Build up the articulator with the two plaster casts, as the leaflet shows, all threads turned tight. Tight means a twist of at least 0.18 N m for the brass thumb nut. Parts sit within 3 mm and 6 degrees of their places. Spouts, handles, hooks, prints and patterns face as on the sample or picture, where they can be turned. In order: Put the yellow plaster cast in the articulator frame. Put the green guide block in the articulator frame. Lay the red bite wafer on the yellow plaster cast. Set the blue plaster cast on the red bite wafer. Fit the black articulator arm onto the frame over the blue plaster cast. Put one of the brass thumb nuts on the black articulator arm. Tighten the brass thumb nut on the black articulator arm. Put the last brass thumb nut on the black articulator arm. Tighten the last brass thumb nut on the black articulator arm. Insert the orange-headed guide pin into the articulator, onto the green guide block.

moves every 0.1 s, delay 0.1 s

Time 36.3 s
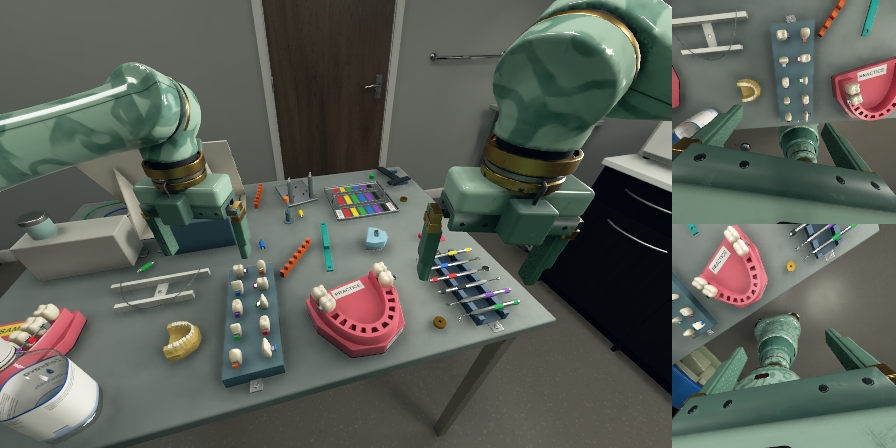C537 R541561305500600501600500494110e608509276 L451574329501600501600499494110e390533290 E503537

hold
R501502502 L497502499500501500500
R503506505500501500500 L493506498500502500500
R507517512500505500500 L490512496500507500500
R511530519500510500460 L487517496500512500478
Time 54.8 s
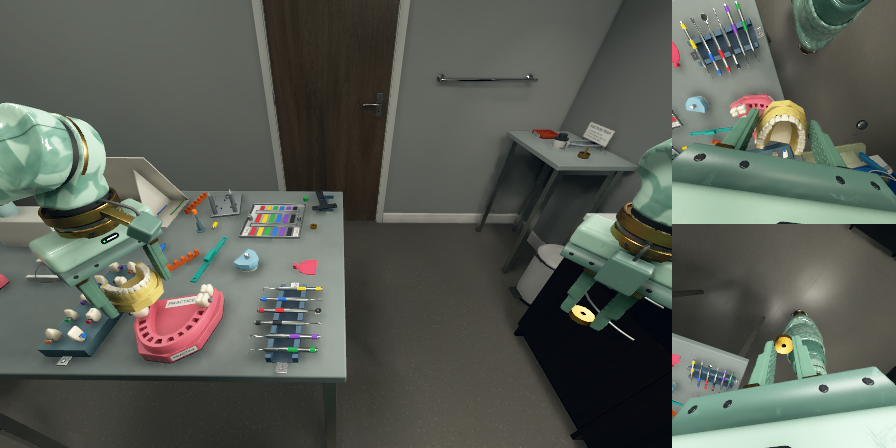C537 R583580305500600500560500420024e633535251 L429580314500600500450500413067e371539272 E503537

B505466544
B506461550
B507457556
B508453560
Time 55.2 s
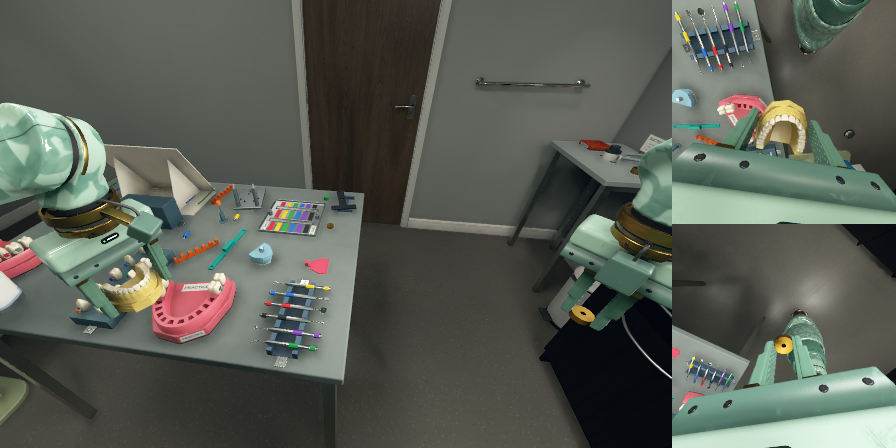C537 R584580305500600500560500420024e632535250 L429580314500600501450500413067e371539274 E503537

B508451563
B509447568
B510445571
B511443574
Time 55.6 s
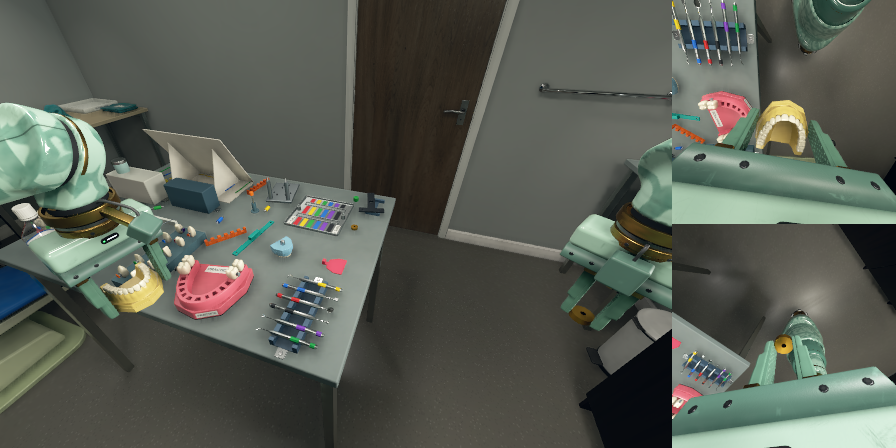C537 R583580305500600500560500420024e632535249 L429580314500600501450500413067e371539274 E503537

B511441577
B511439579
B512437581
B512438581
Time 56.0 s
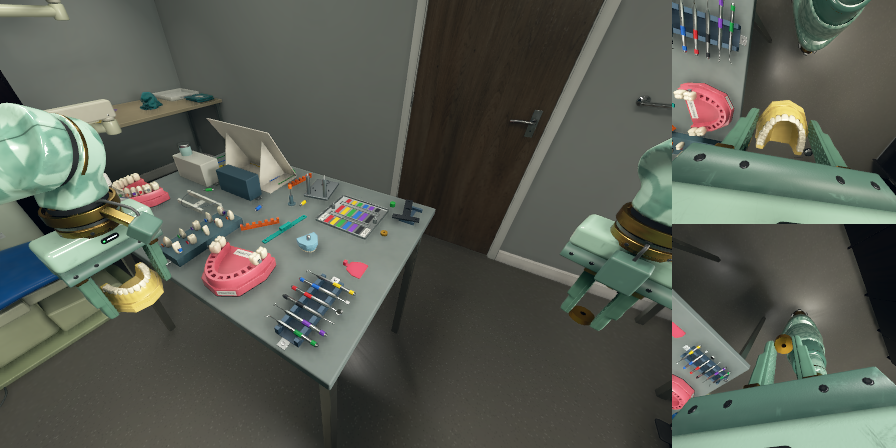C537 R583580305500600500560500420024e631535248 L429580314500600501450500413067e371539275 E503537

B512438581
B512436582
B511438580
B511439579
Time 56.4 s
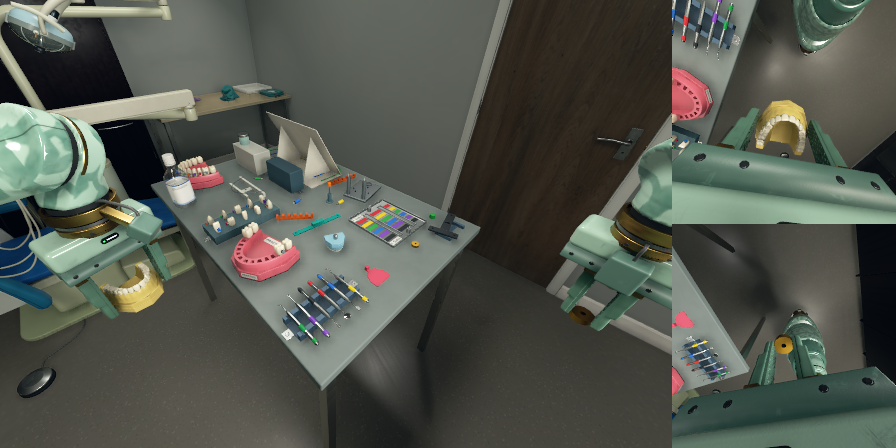C537 R583580305500600500560500420024e631535249 L429580314500600501450500413067e370539274 E503537

B511440578
B511441576
B510444572
B510447569
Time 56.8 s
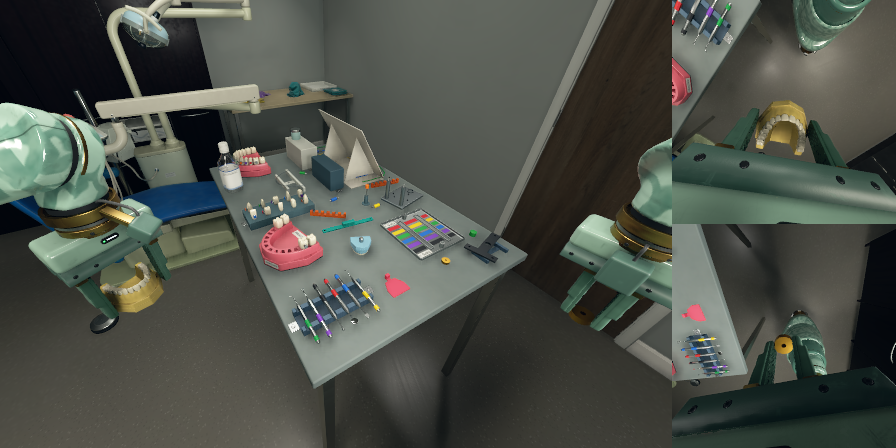C537 R583580305500600500560500420024e631535249 L429580314500600501450500413067e370539274 E503537

B509449566
B508452562
B507455558
B507459553
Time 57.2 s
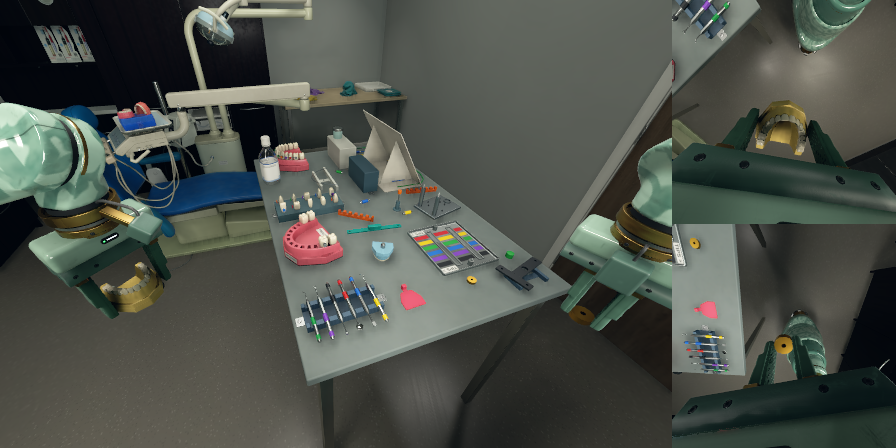C537 R583580305500600500560500420024e632535250 L429580314500600501450500413067e371539273 E503537

B506463547
B505467542
B504471537
B503477530
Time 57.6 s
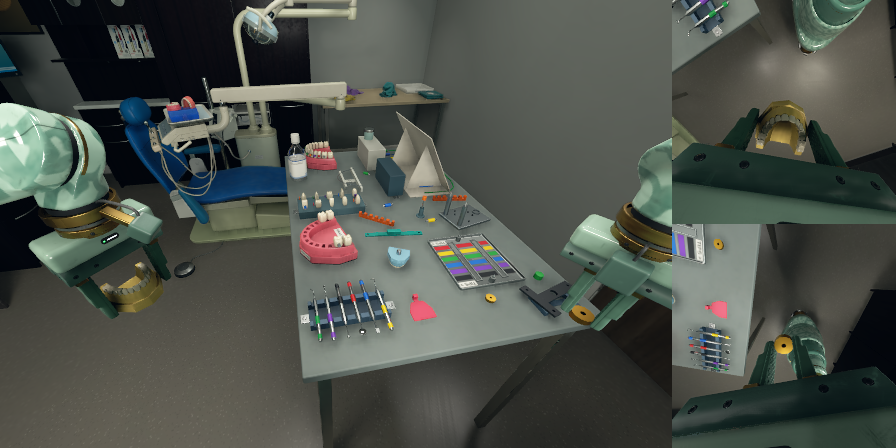C537 R583580305500600500560500420024e632535251 L429580314500600500450500413067e371539272 E503537

B503482524
B502487518
B501491511
B500495505
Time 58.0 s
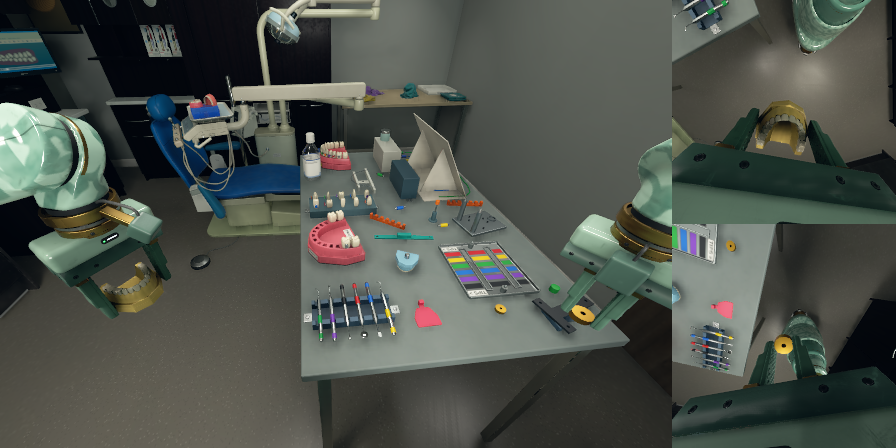C537 R583580305500600500560500420024e633535252 L429580314500600500450500413067e372539271 E503537

B500496501
B501493500
B502487501
B502480501
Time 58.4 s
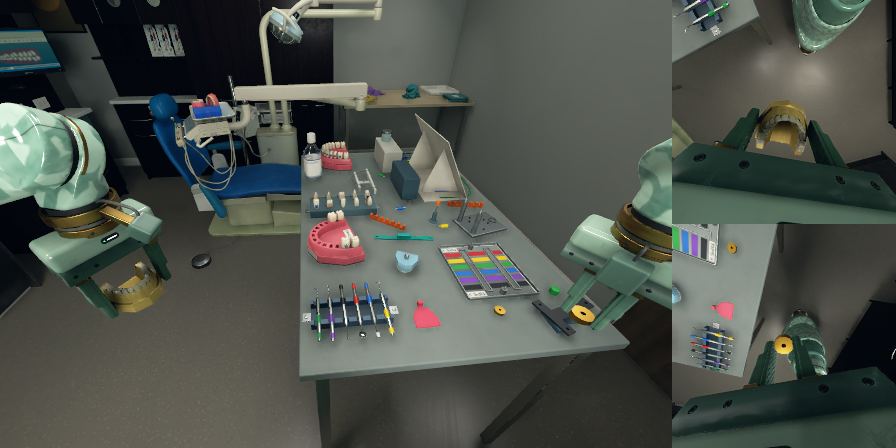C537 R584580305500600500560500420024e634535253 L429580314500600501450501413067e372539271 E503537

B502474501
B503469502
B504464503
B504459503
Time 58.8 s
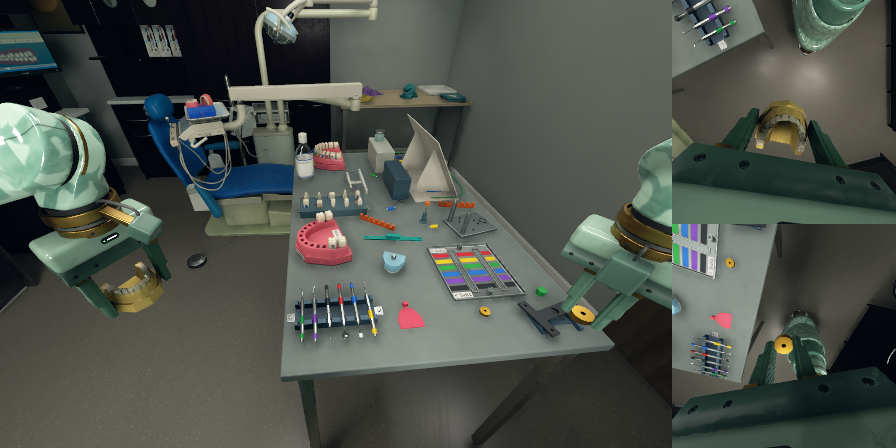C537 R583580305500600500560500420024e632535253 L429580314500600501450500413067e370539271 E503537

B504455503
B505451503
B506448503
B506444503
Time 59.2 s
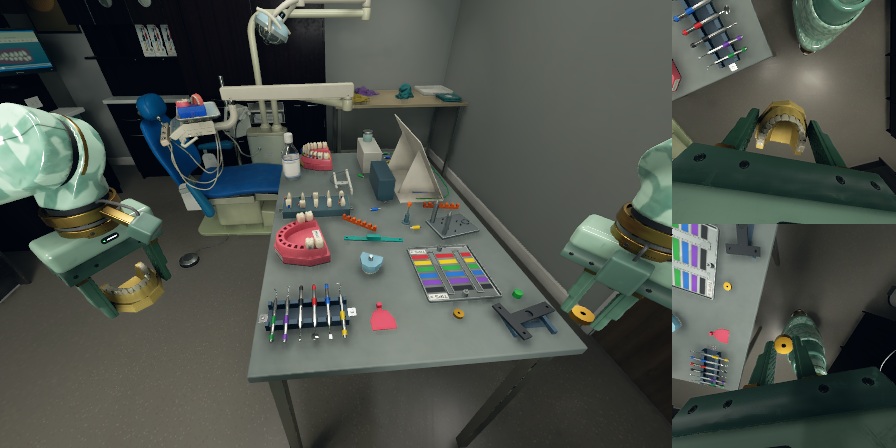C537 R583580305500600500560500420024e631535253 L429580314500600500450500413067e369539271 E503537

B506441504
B506440504
B506438504
B506437504
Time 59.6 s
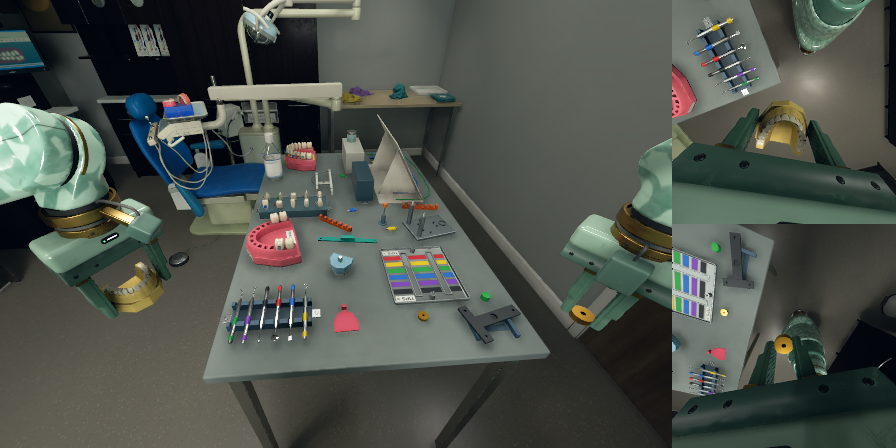C537 R583580305500600500560500420024e630535252 L429580314500600500450500413067e369539271 E503537

B507437504
B507438503
B506440503
B506440504
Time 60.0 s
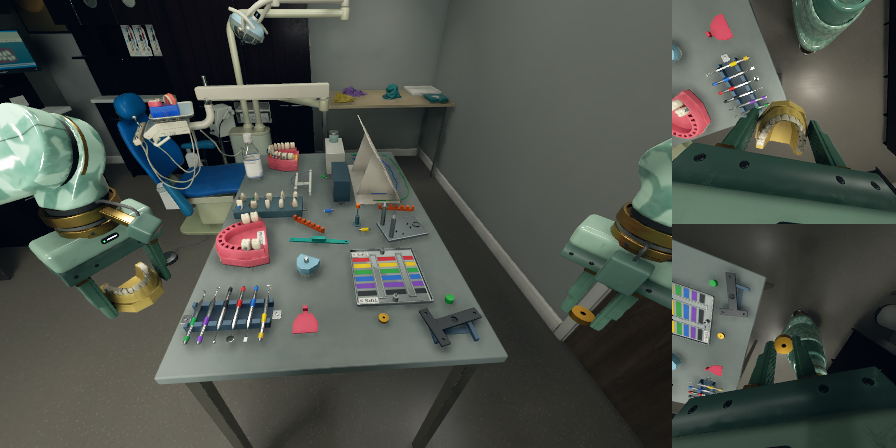C537 R583580305500600500560500420024e630535252 L429580314500600500450500413067e368539271 E503537

B506441504
B506445504
B505449503
B505452503
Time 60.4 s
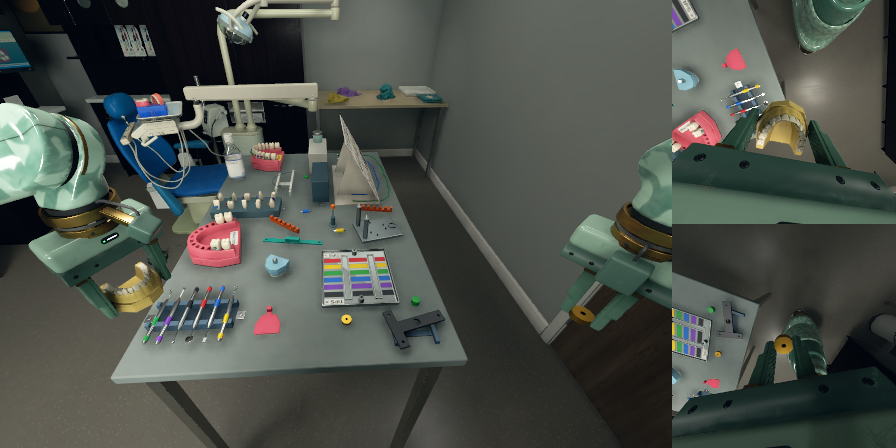C537 R583580305500600500560500420024e630535252 L429580314500600500450500413067e369539271 E503537

B504456503
B504461502
B503466502
B503471502
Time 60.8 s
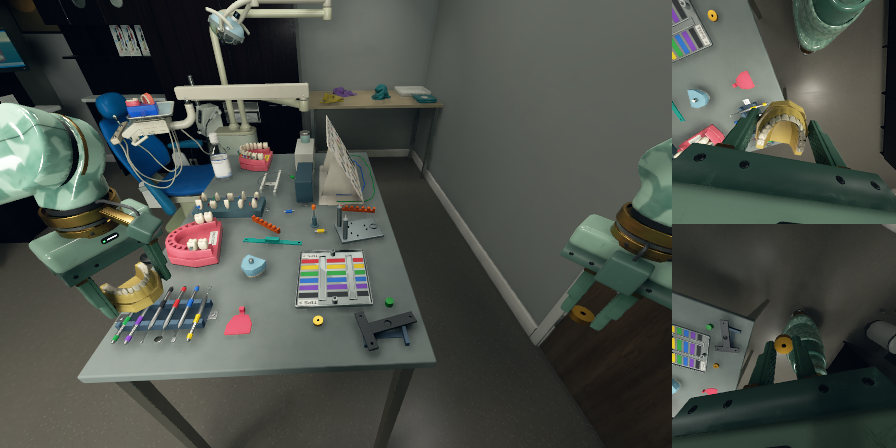C537 R583580305500600500560500420024e631535253 L429580314500600500450500413067e370539271 E503537

B502477502
B502483501
B501488500
hold
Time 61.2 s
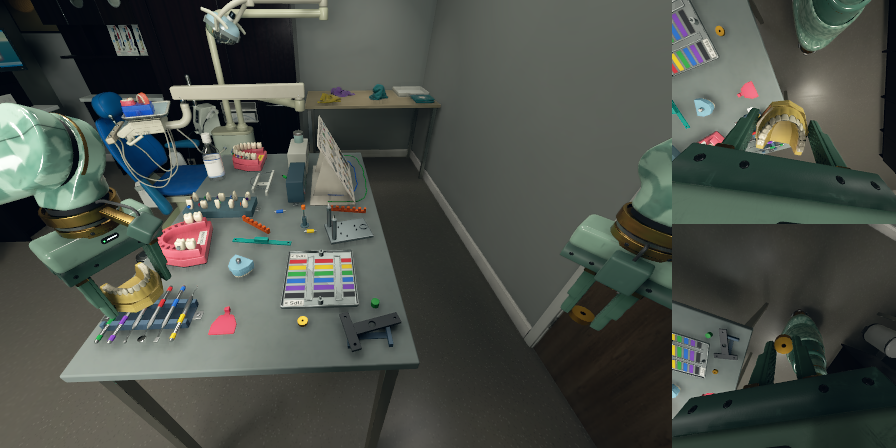C537 R583580305500600500560500420024e633535253 L429580314500600500450500413067e371539271 E503537

hold
hold
hold
hold
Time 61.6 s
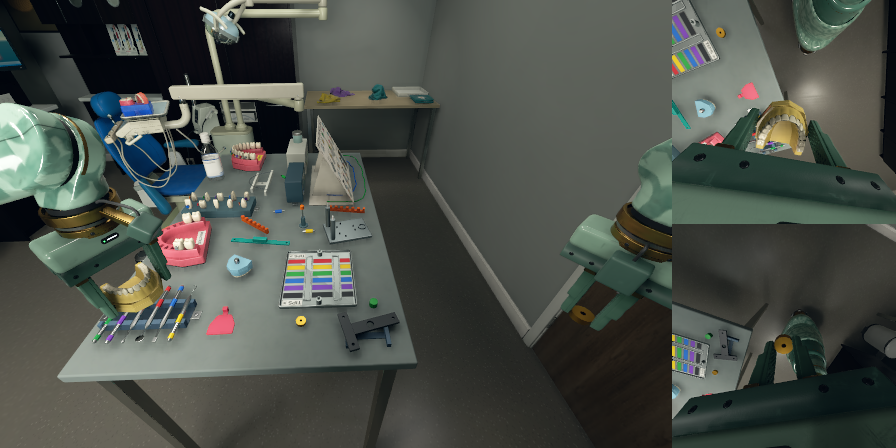C537 R583580305500600500560500420024e634535253 L429580314500600500450500413067e372539271 E503537

hold
hold
hold
B500499500
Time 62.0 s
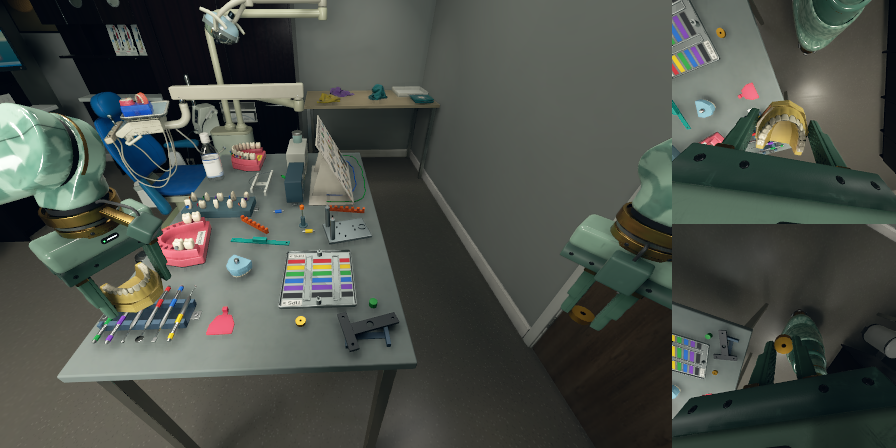C537 R583580305500600500560500420024e634535253 L429580314500600500450500413067e372539271 E503537

B501493501
B502483501
B504472502
B506463503
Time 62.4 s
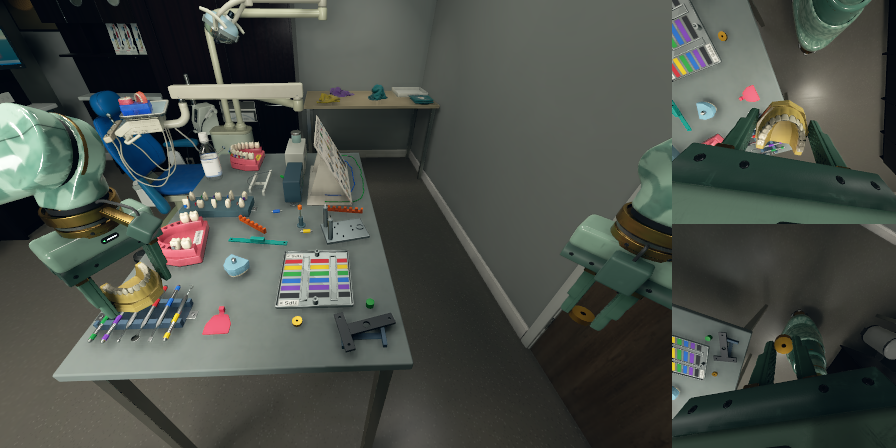C537 R584580305501600500560500420024e633535252 L429581314500600500450501413067e372539271 E503537

B507455504
B507449504
B508446504
B508443505
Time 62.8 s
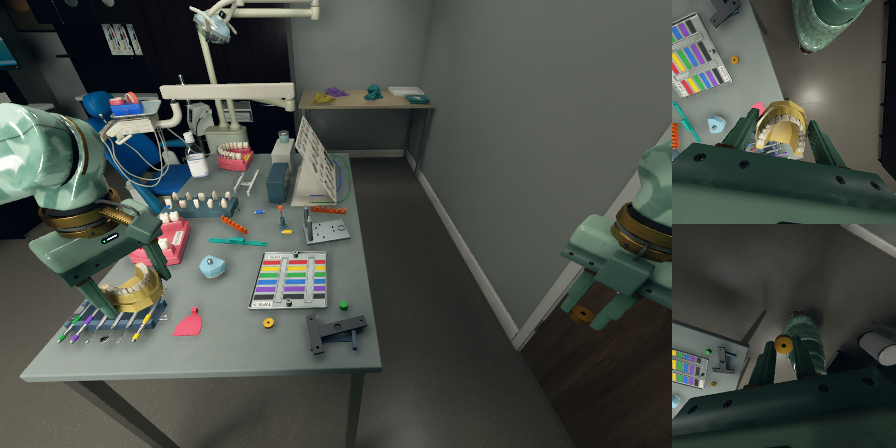C537 R583580305500600500560500420024e631535252 L429580314500600500450500413067e369539271 E503537

B508443505
B508446504
B507450504
B506456504
